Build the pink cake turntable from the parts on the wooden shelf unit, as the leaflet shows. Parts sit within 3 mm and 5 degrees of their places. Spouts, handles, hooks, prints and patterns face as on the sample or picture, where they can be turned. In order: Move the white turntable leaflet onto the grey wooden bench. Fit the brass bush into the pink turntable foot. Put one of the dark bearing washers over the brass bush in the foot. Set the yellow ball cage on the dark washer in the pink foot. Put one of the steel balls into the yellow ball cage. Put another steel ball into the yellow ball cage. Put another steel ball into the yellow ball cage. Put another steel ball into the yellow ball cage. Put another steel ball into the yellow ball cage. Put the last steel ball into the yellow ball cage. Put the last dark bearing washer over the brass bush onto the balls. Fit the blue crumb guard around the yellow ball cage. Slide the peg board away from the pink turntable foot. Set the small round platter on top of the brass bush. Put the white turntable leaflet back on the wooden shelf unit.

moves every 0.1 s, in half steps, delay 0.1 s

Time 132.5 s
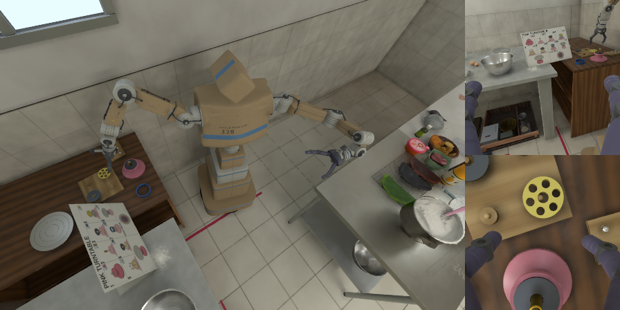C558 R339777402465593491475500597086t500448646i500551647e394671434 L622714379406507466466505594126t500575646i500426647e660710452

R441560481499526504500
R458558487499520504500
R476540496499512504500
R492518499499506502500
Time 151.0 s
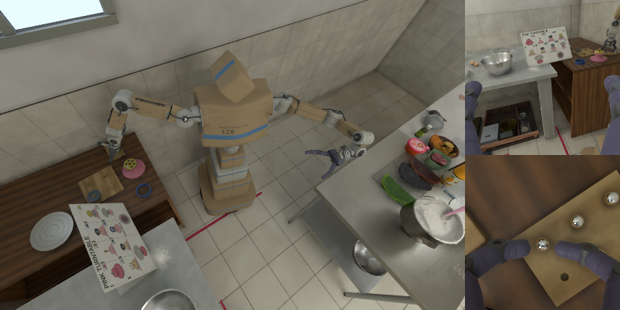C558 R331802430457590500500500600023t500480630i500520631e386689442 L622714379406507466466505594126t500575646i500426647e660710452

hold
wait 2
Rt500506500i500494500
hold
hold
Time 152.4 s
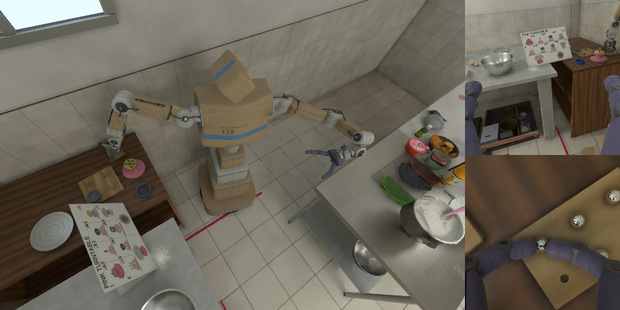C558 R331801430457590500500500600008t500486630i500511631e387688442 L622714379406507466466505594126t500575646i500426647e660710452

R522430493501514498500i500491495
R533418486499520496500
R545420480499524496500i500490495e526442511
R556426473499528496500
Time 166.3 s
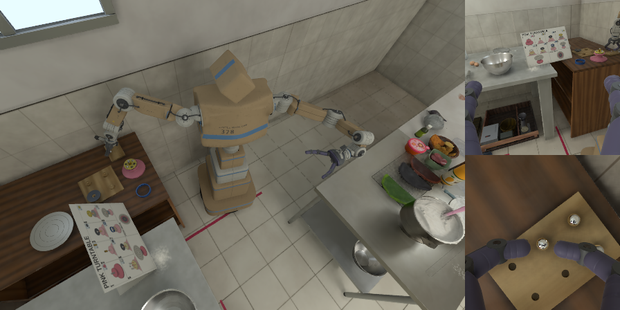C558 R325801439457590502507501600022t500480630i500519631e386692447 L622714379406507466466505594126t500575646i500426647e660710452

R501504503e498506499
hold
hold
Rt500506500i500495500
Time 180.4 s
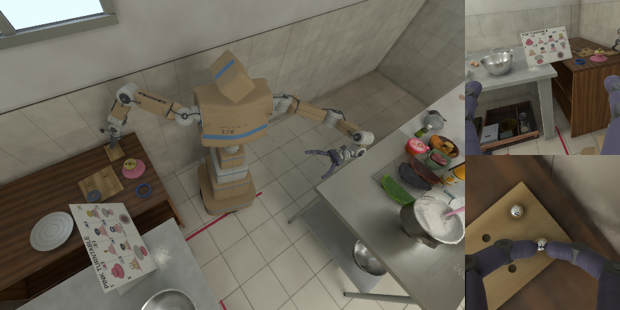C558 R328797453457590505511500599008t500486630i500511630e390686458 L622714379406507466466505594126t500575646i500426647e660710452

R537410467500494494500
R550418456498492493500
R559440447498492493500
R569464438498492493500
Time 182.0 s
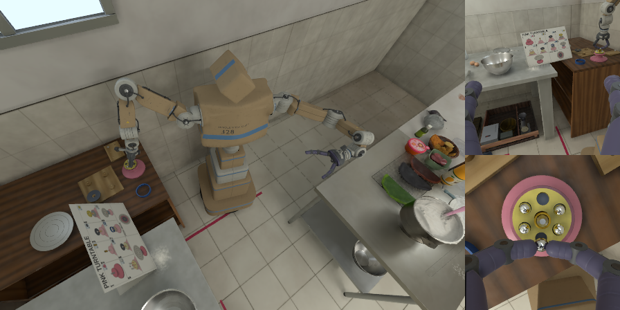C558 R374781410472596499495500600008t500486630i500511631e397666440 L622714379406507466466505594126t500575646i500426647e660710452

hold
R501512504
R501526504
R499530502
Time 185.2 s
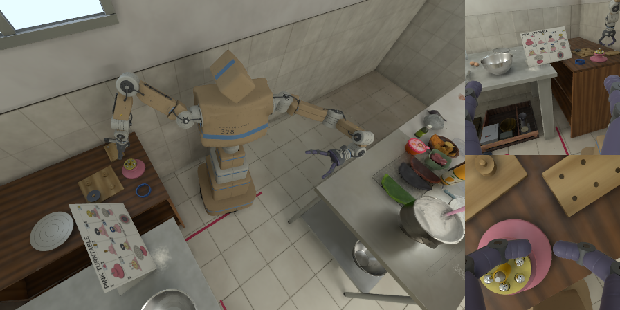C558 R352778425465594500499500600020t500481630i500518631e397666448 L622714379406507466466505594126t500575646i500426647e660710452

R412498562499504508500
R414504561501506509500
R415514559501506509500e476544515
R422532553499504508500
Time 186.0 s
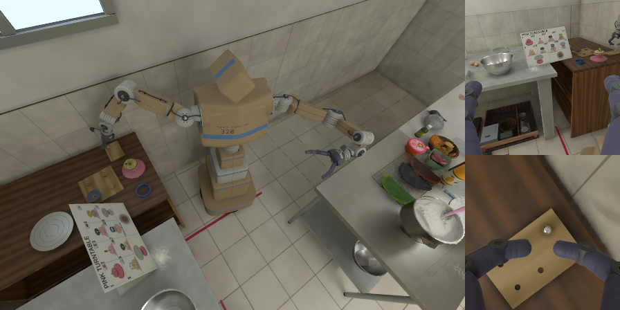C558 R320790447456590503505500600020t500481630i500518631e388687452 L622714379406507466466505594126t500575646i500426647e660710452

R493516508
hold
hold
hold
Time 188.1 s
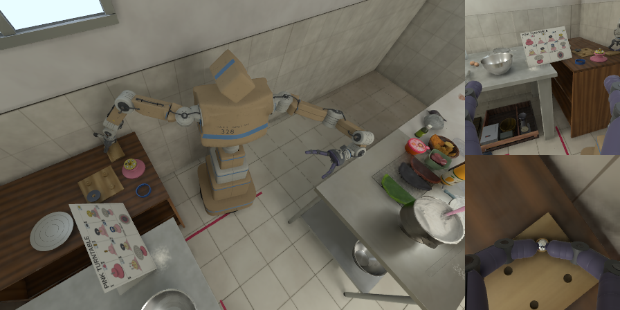C558 R318802447455589503506500600009t500486631i500512631e385696450 L622714379406507466466505594126t500575646i500426647e660710452

Rt500504496i500493495
Rt500505497i500492496
R502492501t500506497
R505470498t500505498i500492496
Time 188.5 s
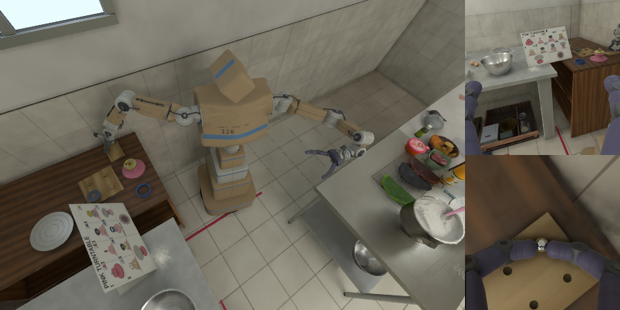C558 R318802447455589503506500600008t500486629i500511630e385696450 L622714379406507466466505594126t500575646i500426647e660710452

R510442495500498500500t500506498
R524418485499496497500i500491496e522428514
R535406472499492496500e531416513
R551410459500490494500
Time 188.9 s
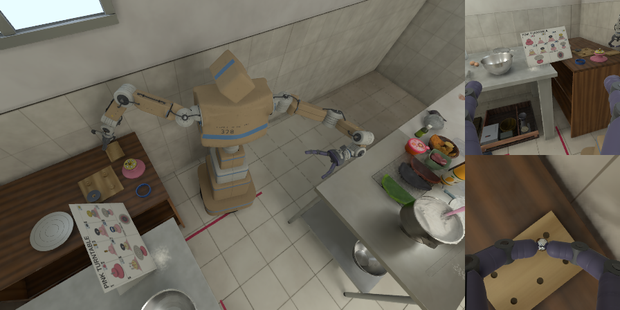C558 R322788444456590502504500600008t500487630i500511631e390682452 L622714379406507466466505594126t500575646i500426647e660710452

R564426446500490494500
R576456436498492493500
R583480430498492493500
R584494430498492493500
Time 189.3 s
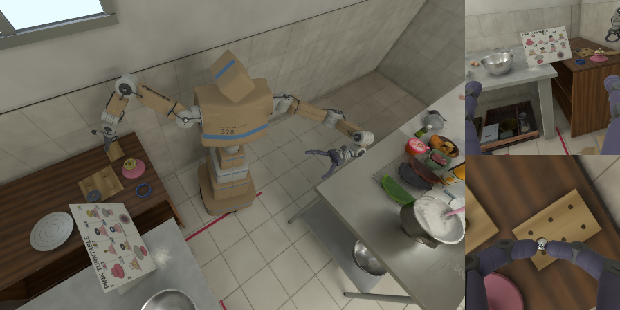C558 R337777430459591499497500600008t500487630i500511631e396669449 L622714379406507466466505594126t500575646i500426647e660710452

R587498429500492494500
R584500430499492496500
R582504432499492496500
R567510443499492496500
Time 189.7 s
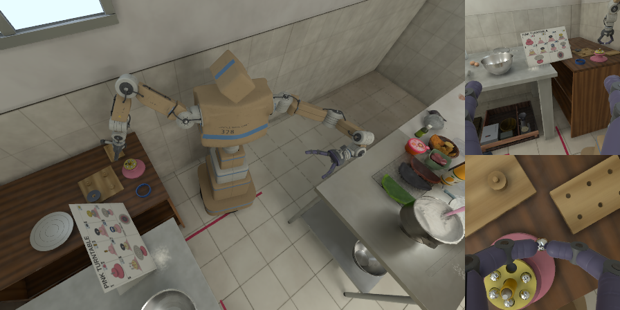C558 R355778415462592497491500600008t500487630i500511631e398666443 L622714379406507466466505594126t500575646i500426647e660710452

R546516461499494496500
R524512481
R508502494499500497500
R501498503
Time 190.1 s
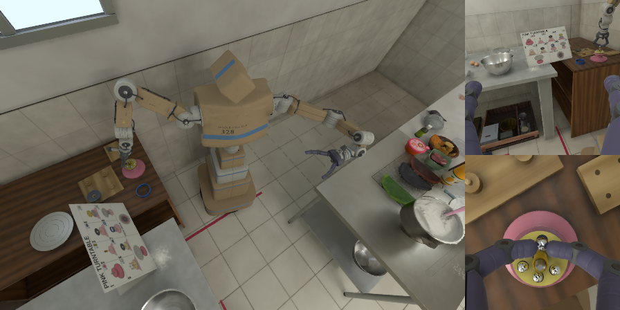C558 R362780410464593496489500599008t500487630i500511631e397667440 L622714379406507466466505594126t500575646i500426647e660710452

hold
R499500502
R499514502
R499528504
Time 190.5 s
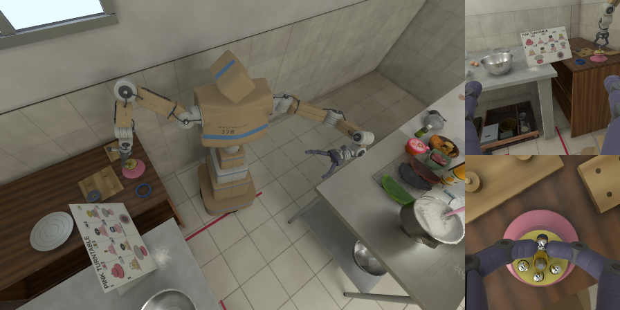C558 R362781410464593496489500599008t500487630i500511631e396668439 L622714379406507466466505594126t500575646i500426647e660710452

R499530504e482526496
R499524502
hold
R501502503
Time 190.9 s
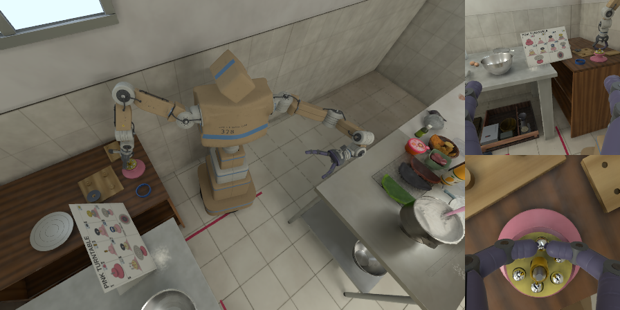C558 R362787410464593496489500599008t500487630i500511631e393672438 L622714379406507466466505594126t500575646i500426647e660710452

hold
hold
R499498502t500504497i500493496
Rt500501499i500497499
Rt500499500i500501500
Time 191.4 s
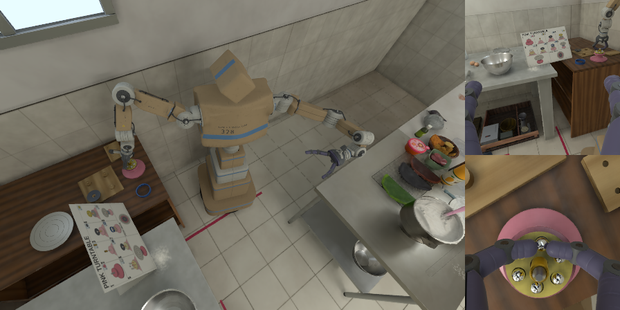C558 R362787410464593496489500599008t500487630i500511631e393672438 L622714379406507466466505594126t500575646i500426647e660710452

Rt500497500i500503500
Rt500494500i500506500
Rt500495500i500506500
Rt500498500
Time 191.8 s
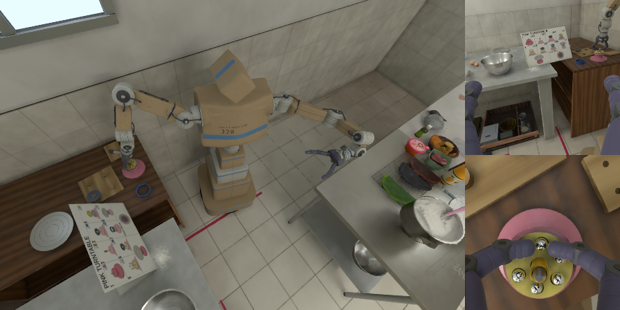C558 R362787410464593496489500599016t500482630i500515631e393672438 L622714379406507466466505594126t500575646i500426647e660710452

hold
hold
hold
R499492502
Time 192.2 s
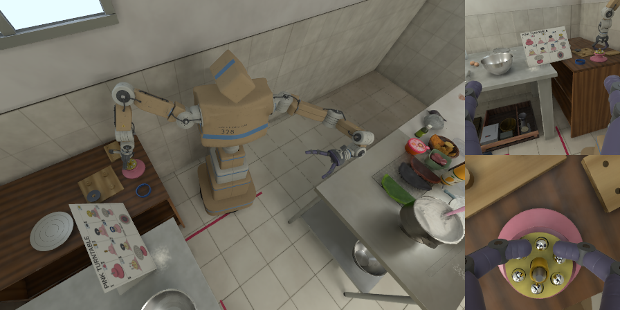C558 R362787410464593496489500599020t500482630i500518631e393672438 L622714379406507466466505594126t500575646i500426647e660710452

R498472499500498500500
R492452493499496502500
R479440475499490504500
R465440456498486506500
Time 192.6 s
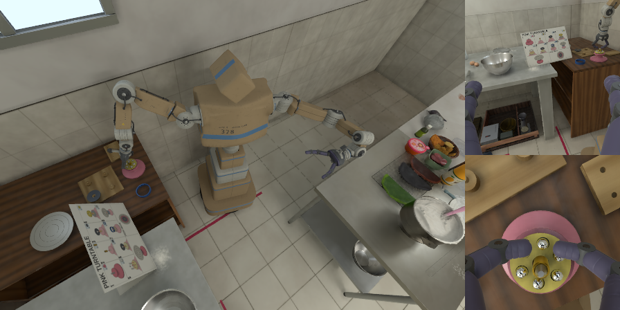C558 R360780408464593495487500599020t500482630i500518631e396667440 L622714379406507466466505594126t500575646i500426647e660710452

R453458441497484508500
R449480435497484508500
R454494443498486506500
R464498457497490503500
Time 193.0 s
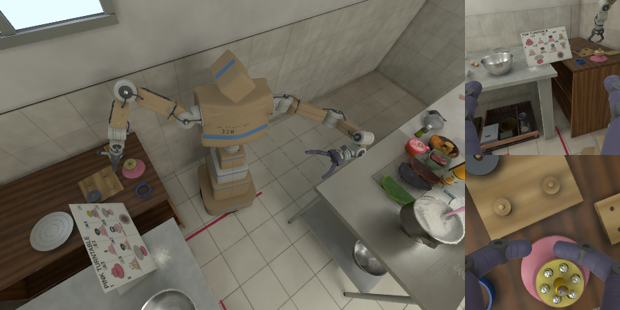C558 R351773396460591489475501597020t500482630i500518631e396668436 L622714379406507466466505594126t500575646i500426647e660710452

R481498476
R494496494
R499496502499500502500
hold
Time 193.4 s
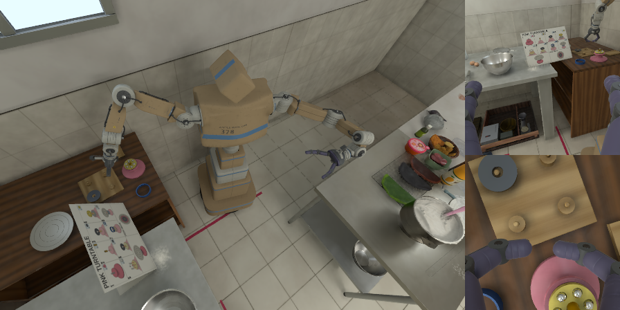C558 R347773391460591487472501596020t500482630i500518631e395670434 L622714379406507466466505594126t500575646i500426647e660710452

hold
hold
Rt500493506i500507506
Rt500477515i500524515
Rt500459517i500543517
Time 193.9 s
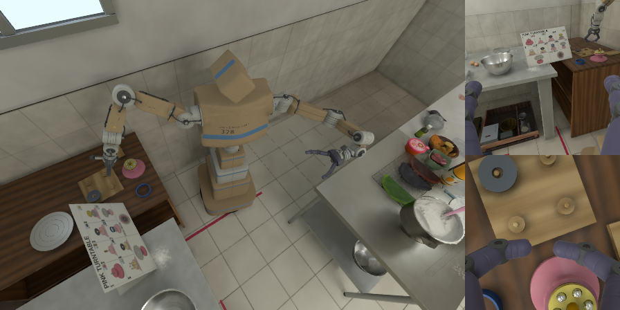C558 R347773391459591487472501596028t500478634i500522634e395670434 L622714379406507466466505594126t500575646i500426647e660710452

Rt500455509i500547509
Rt500469501
Rt500483497i500516497
hold
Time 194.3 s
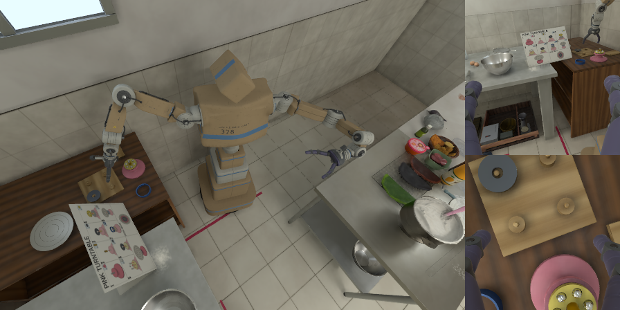C558 R347773391459591487472501596124t500430647i500570648e395670434 L622714379406507466466505594126t500575646i500426647e660710452

hold
Ri500501500
R498496499t500506500i500494500
R487496483499496502500t500514500i500487500
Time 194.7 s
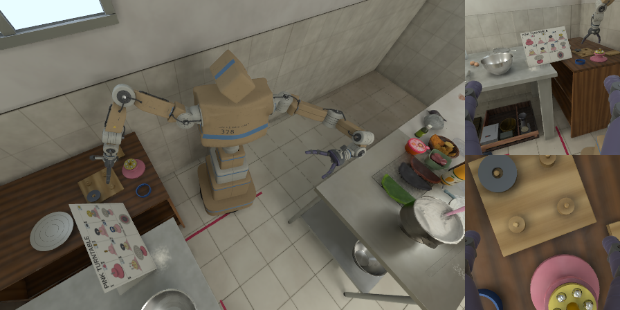C558 R347773391459591487472501596126t500425646i500574646e395670434 L622714379406507466466505594126t500575646i500426647e660710452

R471498462499492504500t500513500i500488500
R454500443498488506500t500510500i500489500
R446502432497486508500t500506500i500488500
R443512428497484508500t500505500i500490500
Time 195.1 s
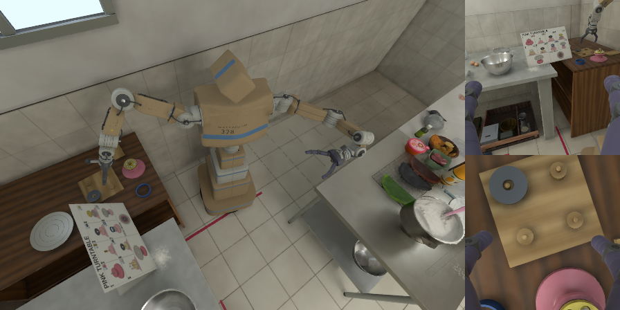C558 R340774382458589484466501594101t500441646i500558647e392676427 L622714379406507466466505594126t500575646i500426647e660710452

R446526432497482508500t500505500i500496500
R451546440497482509500t500506500i500497500
R461560450497482509500t500498500i500494500
R472556465497486508500t500501500i500498500
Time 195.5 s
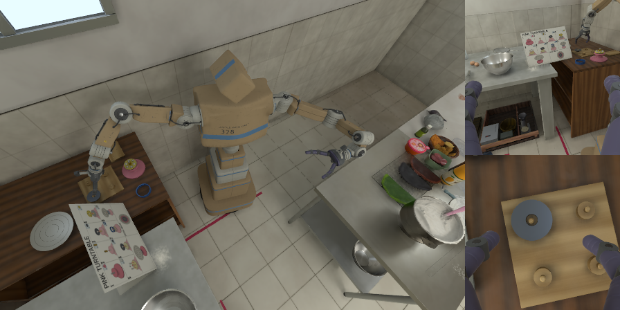C558 R329781368456587478455500589087t500448646i500551647e389690419 L622714379406507466466505594126t500575646i500426647e660710452

R482544479498490506500t500499500i500499500
R493526491t500506500i500494500
Rt500503500i500502500
R501498503497500501500
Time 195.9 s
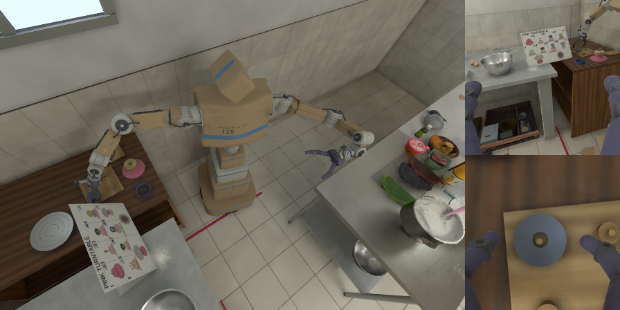C558 R326790363455586474450499586081t500449646i500546647e388698417 L622714379406507466466505594126t500575646i500426647e660710452

Ri500504500
R501496503
R501498503
R502508501
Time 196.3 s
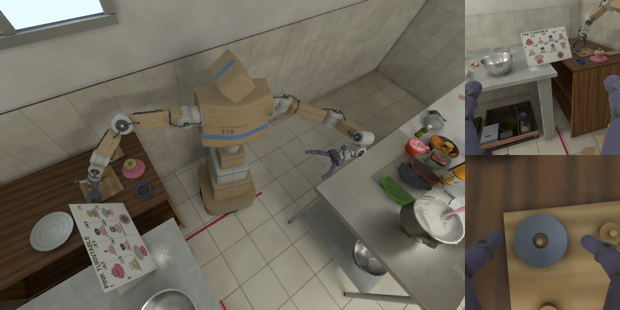C558 R326790363455585474450500586084t500449646i500549647e388698417 L622714379406507466466505594126t500575646i500426647e660710452

R502520501
R502528501
R501530503
R501524503
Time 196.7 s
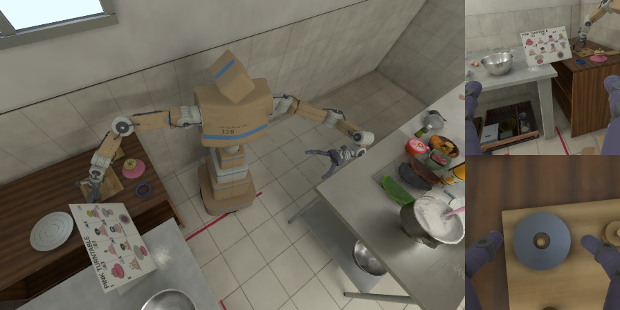C558 R326795363455585474450500586084t500449646i500549647e388703416 L622714379406507466466505594126t500575646i500426647e660710452

R501518503
hold
hold
hold
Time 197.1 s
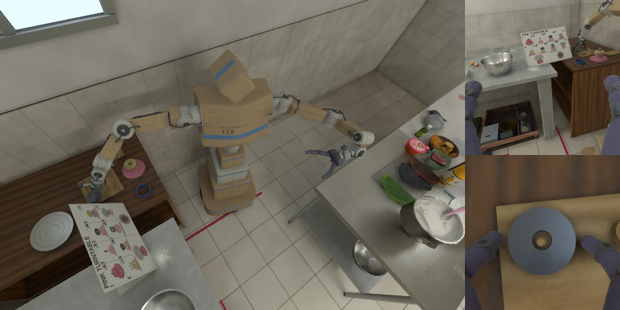C558 R325798363455585474450500586084t500449646i500549647e388706416 L622714379406507466466505594126t500575646i500426647e660710452

hold
hold
R503494503
hold
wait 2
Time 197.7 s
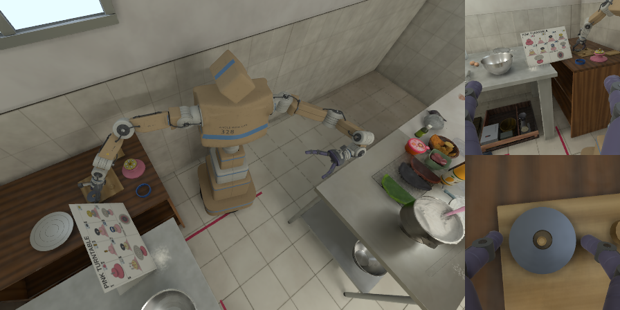C558 R326798363455585474450500586084t500449646i500549647e387705416 L622714379406507466466505594126t500575646i500426647e660710452

R501498503
R501500503
hold
hold
hold
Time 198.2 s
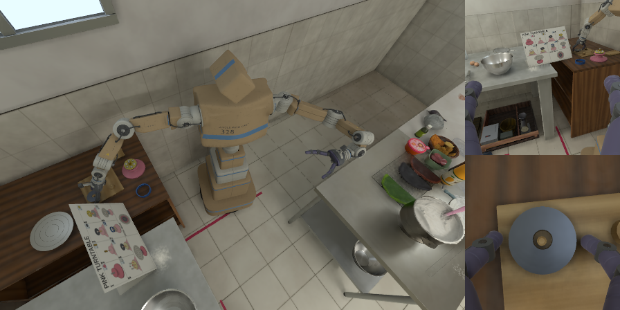C558 R326799363455585474450500586084t500449646i500549647e388706416 L622714379406507466466505594126t500575646i500426647e660710452

Rt500506500i500495500
hold
hold
Ri500495500
Ri500495500
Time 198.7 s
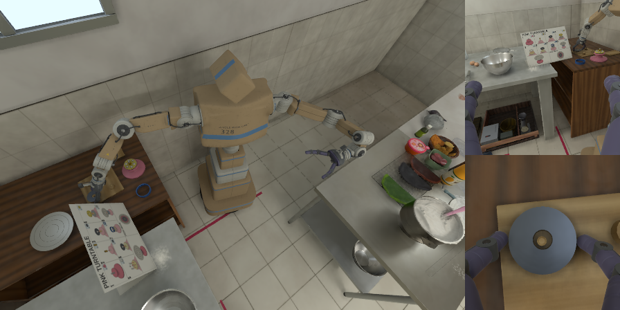C558 R326799363455585474450500586073t500455646i500544647e388706416 L622714379406507466466505594126t500575646i500426647e660710452

Rt500496500i500495500
Ri500495500
Ri500495500
Ri500495500
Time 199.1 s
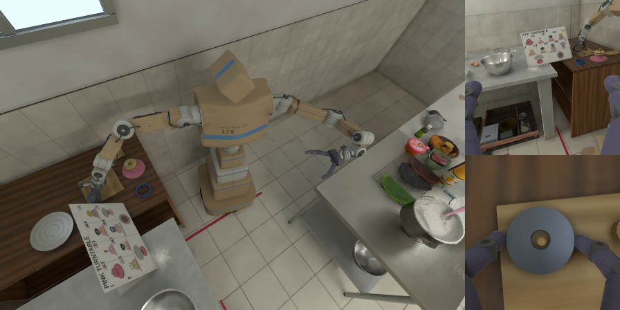C558 R326799363455585474450500586071t500452646i500539647e388706416 L622714379406507466466505594126t500575646i500426647e660710452

Ri500495500
Ri500495500
Rt500501500i500499500
Rt500505500i500495499
Rt500508500i500490498
hold
Rt500508500i500490499
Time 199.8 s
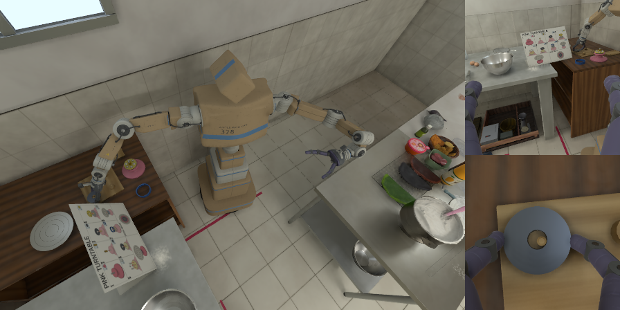C558 R326799363455585474450500586066t500453646i500535647e388706416 L622714379406507466466505594126t500575646i500426647e660710452

R504482506500502500500
R507458509500504500500
R515430516500512500500i500489498
R527410527500524500500
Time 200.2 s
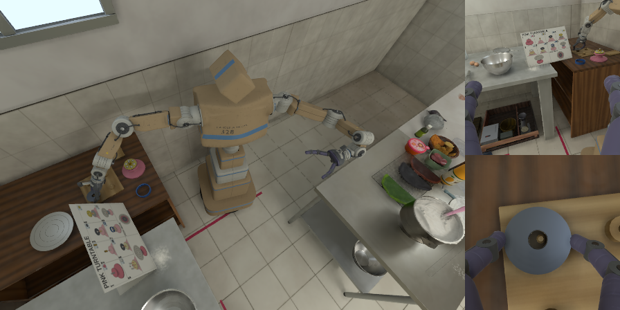C558 R327792364454585475453500588066t500454646i500536647e388698417 L622714379406507466466505594126t500575646i500426647e660710452

R536410541500532500500e511420523
R546422550500536500500
R557440561500538500500
R566464570500538500500
